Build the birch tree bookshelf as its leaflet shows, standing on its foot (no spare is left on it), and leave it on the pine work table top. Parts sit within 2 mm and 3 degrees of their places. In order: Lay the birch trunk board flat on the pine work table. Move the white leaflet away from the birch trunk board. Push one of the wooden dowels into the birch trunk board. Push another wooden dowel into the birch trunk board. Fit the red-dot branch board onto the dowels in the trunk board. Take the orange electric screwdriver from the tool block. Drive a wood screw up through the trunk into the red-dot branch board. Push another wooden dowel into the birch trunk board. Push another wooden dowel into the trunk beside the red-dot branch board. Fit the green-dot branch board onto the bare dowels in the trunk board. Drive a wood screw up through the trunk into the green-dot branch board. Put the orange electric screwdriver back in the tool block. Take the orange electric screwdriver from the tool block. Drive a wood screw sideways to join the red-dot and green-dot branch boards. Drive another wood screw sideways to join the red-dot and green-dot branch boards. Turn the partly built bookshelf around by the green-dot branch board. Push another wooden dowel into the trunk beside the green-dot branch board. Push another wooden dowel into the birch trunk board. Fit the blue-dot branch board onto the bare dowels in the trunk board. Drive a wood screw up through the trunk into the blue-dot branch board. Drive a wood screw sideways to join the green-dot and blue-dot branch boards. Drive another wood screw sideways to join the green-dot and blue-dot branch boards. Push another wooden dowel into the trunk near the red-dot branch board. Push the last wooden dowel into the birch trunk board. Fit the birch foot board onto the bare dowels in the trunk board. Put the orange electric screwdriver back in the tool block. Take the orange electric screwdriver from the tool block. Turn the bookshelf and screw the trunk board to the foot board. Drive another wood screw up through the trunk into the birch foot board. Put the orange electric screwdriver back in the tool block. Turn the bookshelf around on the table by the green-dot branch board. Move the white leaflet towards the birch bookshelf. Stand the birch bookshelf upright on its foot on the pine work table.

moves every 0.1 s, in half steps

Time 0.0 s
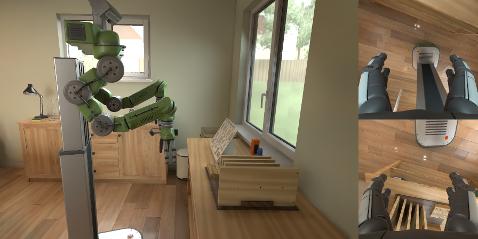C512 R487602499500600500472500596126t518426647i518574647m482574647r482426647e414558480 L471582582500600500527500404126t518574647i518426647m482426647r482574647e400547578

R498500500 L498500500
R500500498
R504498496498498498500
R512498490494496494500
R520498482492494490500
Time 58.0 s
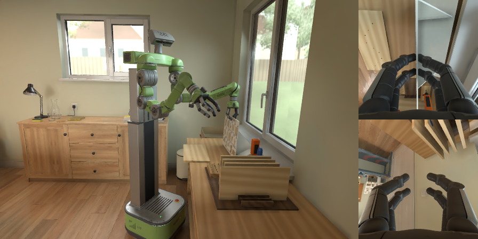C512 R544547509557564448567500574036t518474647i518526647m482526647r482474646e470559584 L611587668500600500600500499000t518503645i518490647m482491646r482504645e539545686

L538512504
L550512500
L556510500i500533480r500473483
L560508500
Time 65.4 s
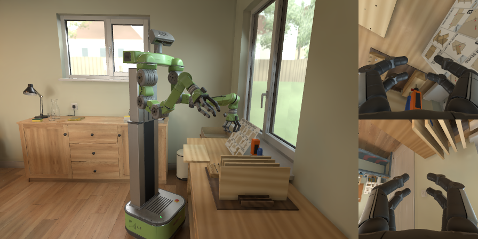C512 R544548508557564448567500574036t518474647i518526647m482526647r482474646e470559584 L601606627502600499588499548050t518539640i518473631m482472631r482527631e535550670

L434560444498480500500t500490492i500505500m500511500r500495500
L434560444498480500500t500492496i500505500m500505500r500495500
L434558446498480500500t500494499i500504500m500505500r500496500
L432558448498480500500t500495500
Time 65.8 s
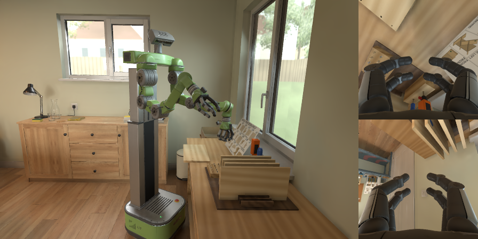C512 R544548508557564448567500574036t518474647i518526647m482526647r482474646e470559584 L586620613502600499578499563028t518526630i518482631m482482631r482518631e528555666

L430556446498480500500t500493500
L428554446498478500500t500494500
L428552446498478500500t500494500
L428550446498478500500t500499500
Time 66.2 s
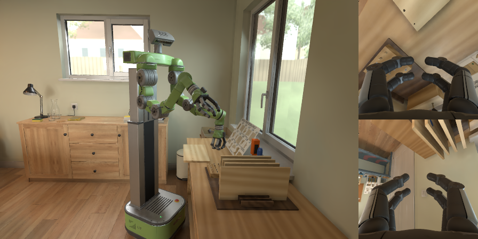C512 R544548508557564448567500574036t518474647i518526647m482526647r482474646e470559584 L571632601503600499567499574019t518519631i518484630m482485631r482515630e522559662

L426550444498478500500t500497499i500506498m500505498r500495498
L428548448498480500500t500498500i500501500m500499500r500500501
L434542450498480500500t500497499i500503499m500503499r500497499
L446532460498484500500t500499501i500497501m500498501r500503501
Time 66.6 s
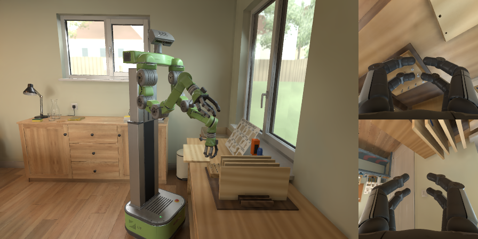C512 R544548508557564448567500574036t518474647i518526647m482526647r482474646e470559584 L557643589503600499555499584013t518516630i518487630m482486630r482514630e518560655

L462522472496488500500i500498501
L478512486r500502501
L490504496498498500500
hold
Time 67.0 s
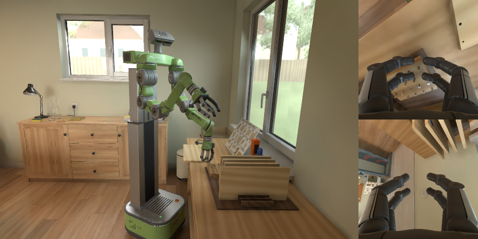C512 R544548508557564448567500574036t518474647i518526647m482526647r482474646e470559584 L551646585503600498550500587015t518516631i518485631m482485631r482515631e517561652

hold
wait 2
L500498504
L502498504
L502498504
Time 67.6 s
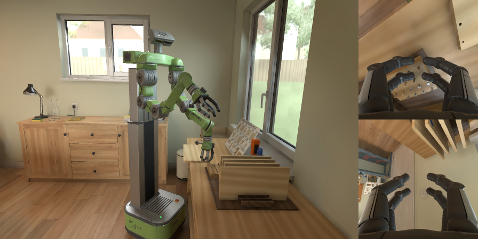C512 R544548508557564449567500574036t518474647i518526647m482526647r482474646e470559584 L551646585503600498550500587015t518516631i518485631m482485631r482515631e517561653

L502498504
hold
hold
L498502502
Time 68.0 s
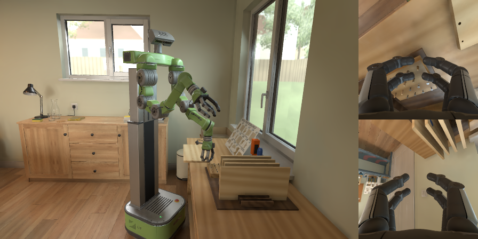C512 R544548508557564448567500574036t518474647i518526647m482526647r482474646e470559584 L552646585503600498550500587015t518516631i518485631m482485631r482515631e517561653

L498508504
L498512504500498500500
L500512504
L500510502
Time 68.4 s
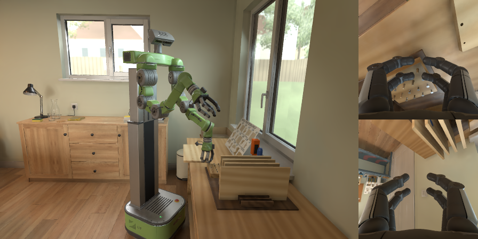C512 R544548508557564448567500574036t518474647i518526647m482526647r482474646e470559584 L552648585503600498549500587015t518516631i518485631m482485631r482515631e517561652

L498508502
L498506502
hold
hold
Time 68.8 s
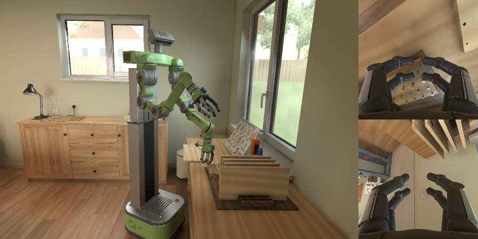C512 R544548508557564448567500574036t518474647i518526647m482526647r482474646e470559584 L552650585503600498549500587015t518516631i518485631m482485631r482515631e517562652

Lt500496500i500503500m500503500r500497500
L500500502t500494500i500505500m500505500r500495500
Lr500495500
Lt500496500i500505500m500505500r500495500
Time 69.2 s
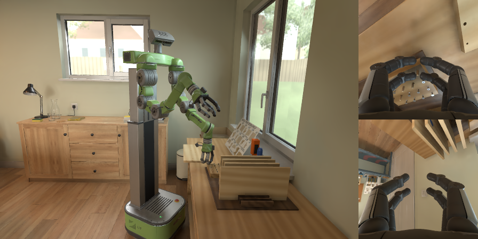C512 R544548508557564448567500574036t518474647i518526647m482526647r482474646e470559584 L552650585503600498549500587005t518510631i518489631m482489631r482511631e517562652

Lt500496500i500505500m500505500r500495500
Li500505500m500505500r500495500
Lt500496500i500505500m500502500r500495500
L498494504t500500499i500501499m500502498r500498498
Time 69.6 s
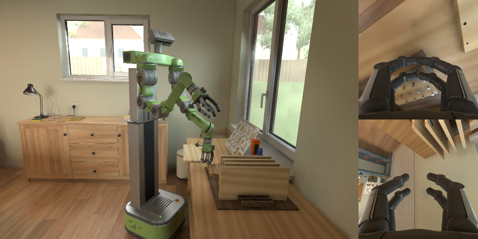C512 R544548508557564448567500574036t518474647i518526647m482526647r482474646e470559584 L552650585503600498549500587000t519507631i518493631m482491632r482508632e517562652

L498490504t500498497i500504497m500505496r500495496
L500486502t500500498i500502497m500504497r500497497
L500482502
L500480502i500501499
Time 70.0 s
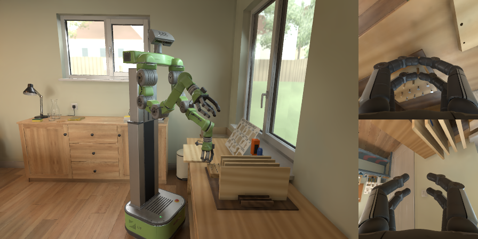C512 R544548508557564449567500574036t518474647i518526647m482526647r482474646e470559584 L552647585503600498549500587000t518507630i518494629m482492631r482508631e517561652

L500482502
L498488504
L498492504
hold
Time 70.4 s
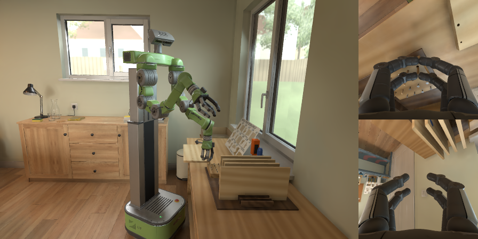C512 R544548508557564449567500574036t518474647i518526647m482526647r482474646e470559584 L551645585503600498549500587000t518507630i518494629m482492631r482508631e516561653

hold
hold
hold
L496476506
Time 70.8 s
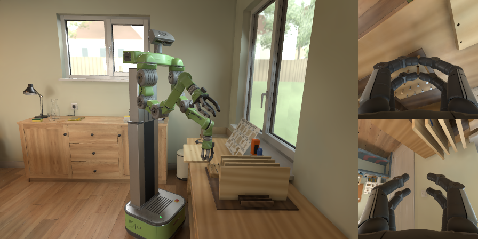C512 R544548508557564449567500574036t518474647i518526647m482526647r482474646e470559584 L551645585503600498549500587000t518507630i518494629m482492631r482508631e516560653

L492454512
L482448530
L468458550
Re502502498 L454474572e462516572
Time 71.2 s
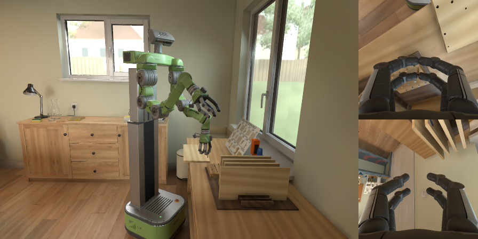C512 R544548508557564449567500574036t518474647i518526647m482526647r482474646e470559584 L548636591504600498549500587000t518507630i518494629m482492631r482508631e512560661

L444490586
L442500594502502502500
L442500596
L444502596
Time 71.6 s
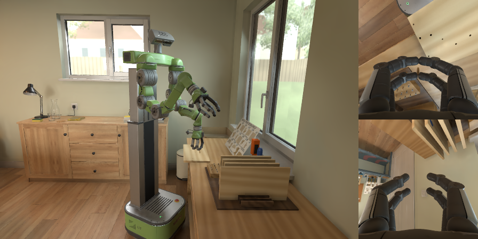C512 R544548508557564449567500574036t518474647i518526647m482526647r482474646e470559583 L535634611503600497550501587000t518507630i518494629m482492631r482508631e502563680

L446504594e458510592
Re498496500 L452516584502502500500e464516580
L462534570
L476554546
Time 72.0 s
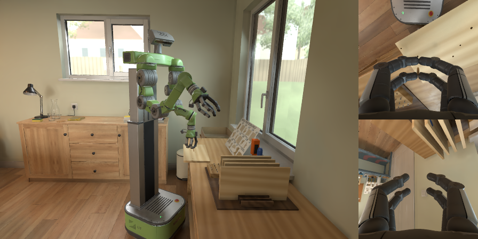C512 R544547508557564449567500574036t518474647i518526647m482526647r482474646e470558584 L526639627503600498551500586000t518507630i518494629m482492631r482508631e494565698

L486566524
L494558510
L498540504
L498520502
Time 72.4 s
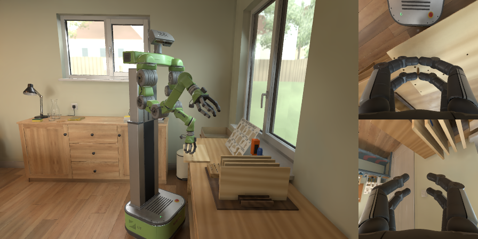C512 R544548508557564449567500574036t518474647i518526647m482526647r482474646e470559584 L525650629503600499550500586000t518507630i518494629m482492631r482508631e494568699

hold
hold
hold
hold
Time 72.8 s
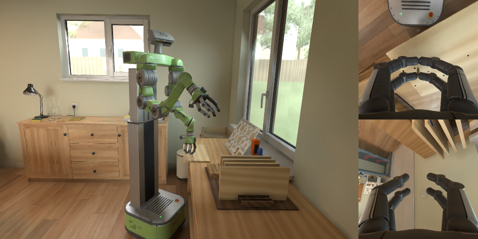C512 R544547508557564448567500574036t518474647i518526647m482526647r482474646e470559584 L524650629503600498551500586000t518507630i518494629m482492631r482508631e494569699

L500500496
L500500492
L500500492
L498502492
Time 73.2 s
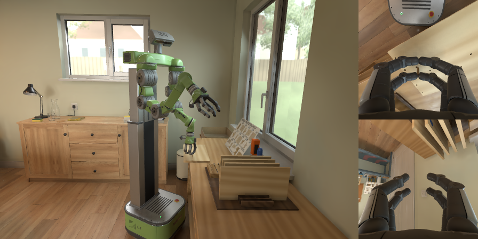C512 R544548508557564448567500574036t518474647i518526647m482526647r482474646e470559584 L525650627503600498551500586000t518507630i518494629m482492631r482508631e494569698

L498504494
L500506498
L500506500
L500506502
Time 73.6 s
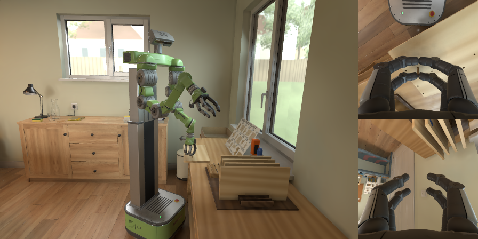C512 R544548508557564448567500574036t518474647i518526647m482526647r482474646e470559584 L525652626503600499551500586000t518507630i518494629m482492631r482508631e495569697

L500506502
L498506502
hold
L498502502
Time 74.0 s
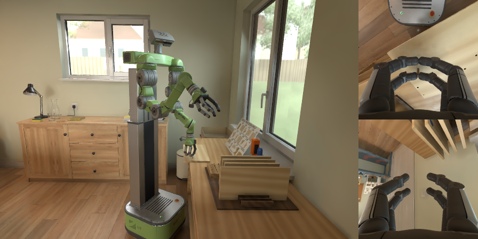C512 R544548508557564448567500574036t518474647i518526647m482526647r482474646e470559584 L525653626503600498551500586000t518507630i518494629m482492631r482508631e495570696

hold
hold
hold
hold
hold
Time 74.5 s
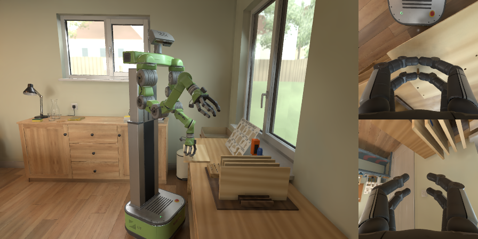C512 R544548508557564448567500574036t518474647i518526647m482526647r482474646e470559584 L525653626503600498551500586000t518507630i518494629m482492631r482508631e495570696

L500502500
hold
hold
Lt500501500i500499500m500501499r500499499
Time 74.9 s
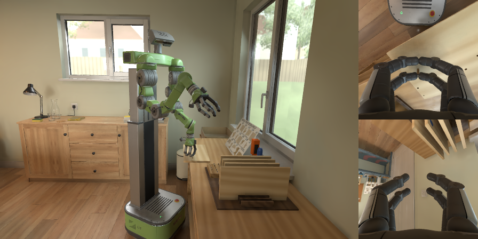C512 R544548508557564448567500574036t518474647i518526647m482526647r482474646e470559584 L525654626503600498551500586000t518507630i518494629m482492631r482508631e495570696

L498500502t500504500i500495500m500497499r500503499
Lt500507501i500492501m500494500r500506500
Lr500506500
hold
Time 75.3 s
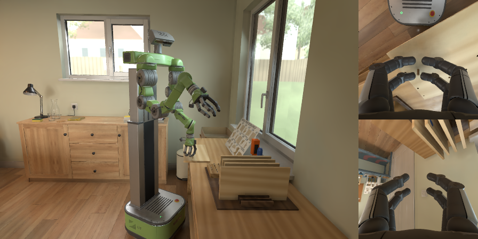C512 R544548508557564448567500574036t518474647i518526647m482526647r482474646e470559584 L524654626503600498551500586011t518514631i518487630m482487631r482513631e495570696

Lt500501500
hold
L500498502
L500494502
L500492502
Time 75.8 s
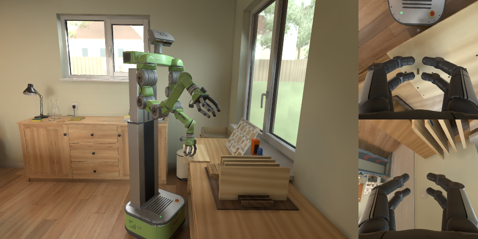C512 R544548508557564448567500574036t518474647i518526647m482526647r482474646e470559584 L525653626503600498551500586013t518514631i518486631m482486631r482514631e495570696

L500490500
L500490500
L500492500
L500494502
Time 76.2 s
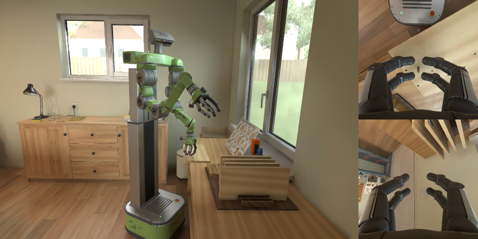C512 R544548508557564448567500574036t518474647i518526647m482526647r482474646e470559584 L525651626503600498551500586013t518514631i518486631m482486631r482514631e495569696

hold
hold
Lt500496500i500503500m500503500r500497500
Lt500494500i500505500m500505500r500495500
Lm500505500
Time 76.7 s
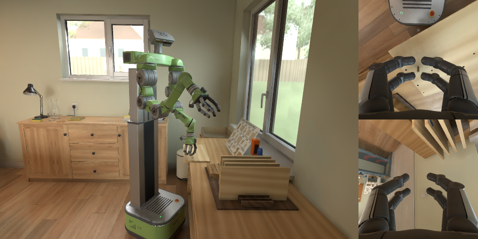C512 R544548508557564448567500574036t518474647i518526647m482526647r482474646e470559584 L525651626503600498551500586008t518511631i518488631m482488631r482512631e495569696

Lt500496500i500505500m500505500r500495500
Lt500497500i500505500m500505500r500495500
Lt500497500i500505500m500505500r500495500
Lt500499500i500502500m500502500r500498500
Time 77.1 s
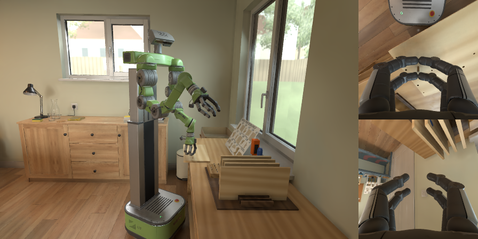C512 R544548508557564448567500574036t518474647i518526647m482526647r482474646e470559584 L525651626503600498551500586000t518507631i518493631m482493631r482507631e495569696

L500504502t500496497i500507496m500507496r500493496
L500508502t500494496i500509494m500510494r500490494
L500512502t500498499i500504498m500504498r500496498
L498512502
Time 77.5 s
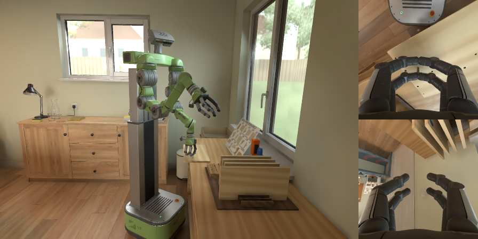C512 R544548508557564448567500574036t518474647i518526647m482526647r482474646e470559584 L525652626503600498551500586000t518506630i518495630m482494631r482506630e495570696

L498512502t500499499i500502498m500503498r500498498
L498512500i500502498m500503498
L498514502
L498514502m500502500r500497500
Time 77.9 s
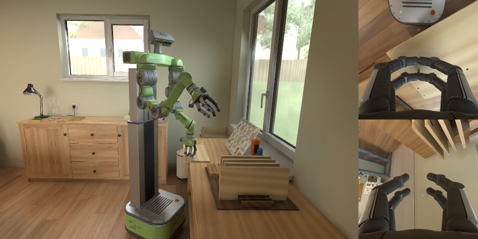C512 R544547509557564448567500574036t518474647i518526647m482526647r482474646e470559584 L525654626504600498551500586000t518507630i518494630m482495628r482507628e495570696

L500514504500500502500t500499499
L500514504m500501501r500497501
hold
hold
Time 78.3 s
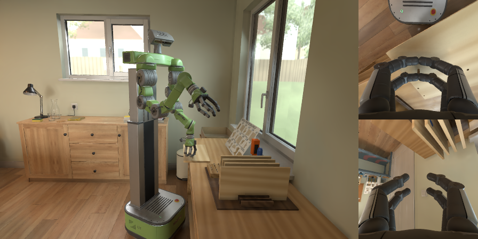C512 R544547509557564448567500574036t518474647i518526647m482526647r482474646e470559584 L525655626504600497551501586000t518507630i518494630m482495628r482507628e495571696

L498500504m500501501
L498484504
L500466498r500498500
L502450488
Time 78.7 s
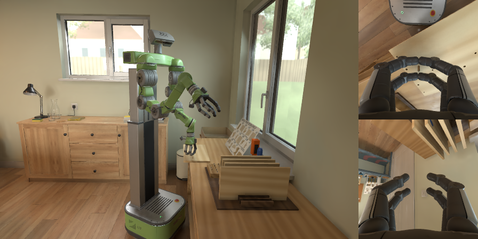C512 R544548508557564449567500574036t518474647i518526647m482526647r482474646e470559584 L525650625503600498551500586000t518507630i518494630m482494630r482507630e495569696

L506450472t500501500i500499500m500499500r500501500
L514458450t500506500i500494500m500493500r500507500
L528470426t500509501i500490501m500489501r500510501
L540482412502498502500
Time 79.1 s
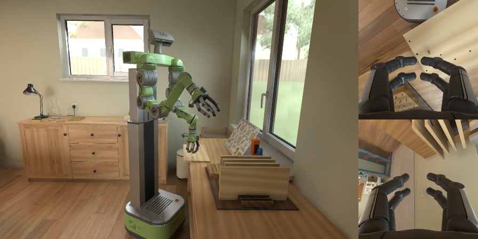C512 R544547509557564448567500574036t518474647i518526647m482526647r482474646e470559584 L529642613503600498550500586010t518514631i518488630m482487630r482513630e498567687

L548496406m500494501
L554502406i500498500m500498500r500502500
L556508410
L556510414m500501500
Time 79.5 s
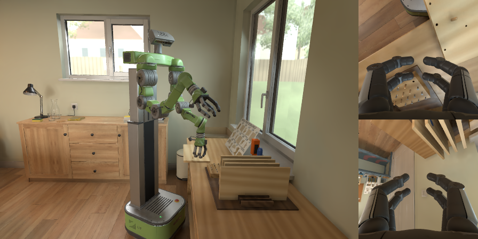C512 R544548508557564448567500574036t518474647i518526647m482526647r482474646e470559584 L540643596502600500550499587016t518516631i518484631m482483631r482517631e508565665

L554512420498498498500r500499500
L550514428
L538512446m500501500
L526508466498500500500
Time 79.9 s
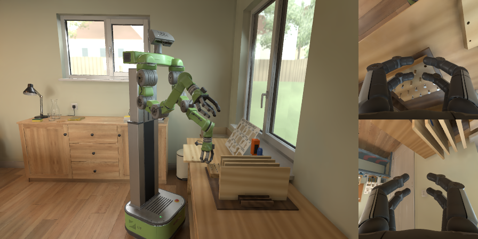C512 R544548508557564448567500574036t518474647i518526647m482526647r482474646e470559584 L551646579502600500549499587016t518516631i518484631m482484631r482516631e518559647

L512504486
hold
L498500504
hold
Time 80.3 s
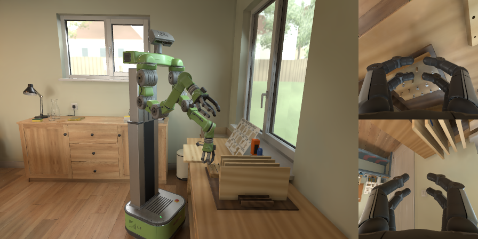C512 R544547508557564448567500574036t518474647i518526647m482526647r482474646e470559584 L552647578502600499549500587016t518516631i518484631m482484631r482516631e519558645

hold
L500502500498500498500
L498506498
L496508498498500498500
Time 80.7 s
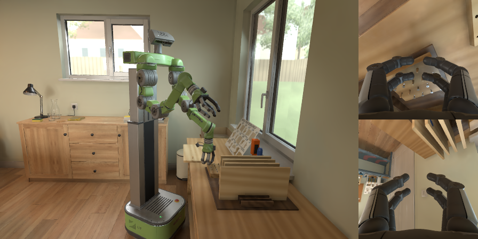C512 R544548508557564449567500574036t518474647i518526647m482526647r482474646e470559584 L552648578502600499549500587016t518516631i518484631m482484631r482516631e519559645

L498508498498500498500
L498508502
L498508504
L500504502
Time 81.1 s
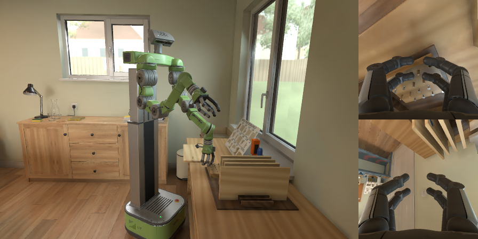C512 R544548508557564448567500574036t518474647i518526647m482526647r482474646e470559584 L551650577503600498549500587016t518516631i518484631m482484631r482516631e519559644

L500502502
hold
hold
Lt500497500i500503500m500503500r500497500
Lt500495500i500505500m500505500r500495500
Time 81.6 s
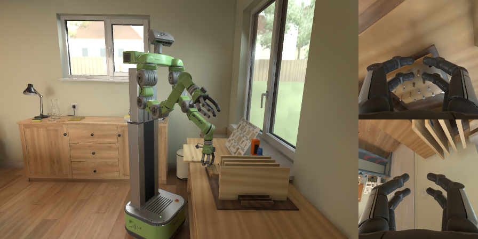C512 R544548508557564448567500574036t518474647i518526647m482526647r482474646e470559584 L552650577503600498549500587014t518515631i518485631m482486631r482515631e519559644

Li500505500m500505500r500495500
Lt500496500i500505500m500505500r500495500
Lt500496500i500505500m500505500r500495500
Li500505500m500505500r500495500
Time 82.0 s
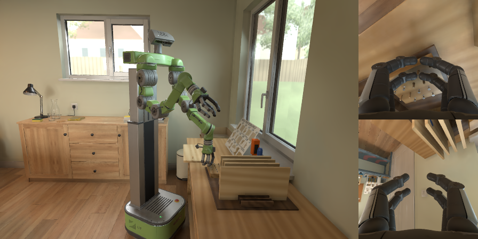C512 R544548508557564449567500574036t518474647i518526647m482526647r482474646e470559584 L552650577503600498549500587002t518509631i518491631m482491631r482509631e519559644

Lt500496500i500505500m500505500r500495500
Lt500496500i500504500m500500499r500500499
Lt500499499i500502499m500503498r500497498
L498496502t500500498i500502498m500504497r500496497
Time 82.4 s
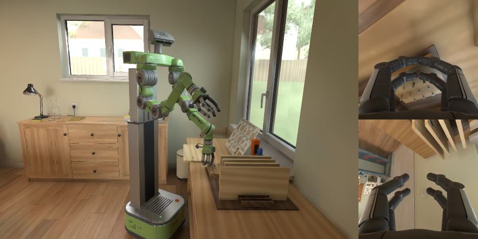C512 R544548508557564448567500574036t518474647i518526647m482526647r482474646e470559584 L552650577503600498549500587000t519507631i518494631m482492631r482509631e519559644

L500490502
L500484502i500502498
L500480502t500499499
L498482504
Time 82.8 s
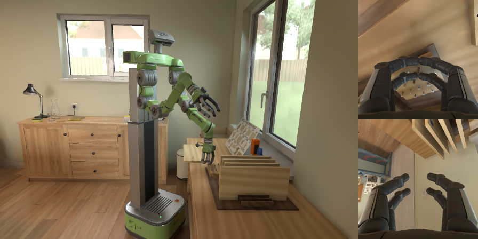C512 R544548508557564449567500574036t518474647i518526647m482526647r482474646e470559584 L552647577503600498549500587000t518508630i518495630m482492631r482508631e519559645

L498484504
L498488502
L500492502
hold
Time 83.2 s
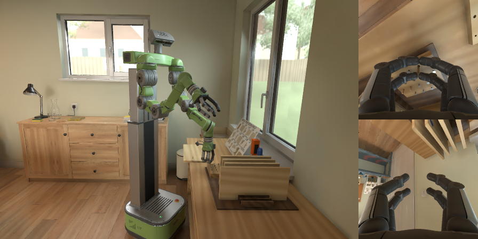C512 R544548508557564449567500574036t518474647i518526647m482526647r482474646e470559584 L552645577503600498549500587000t518508630i518495630m482492631r482509631e519558645

hold
L498498504
hold
hold
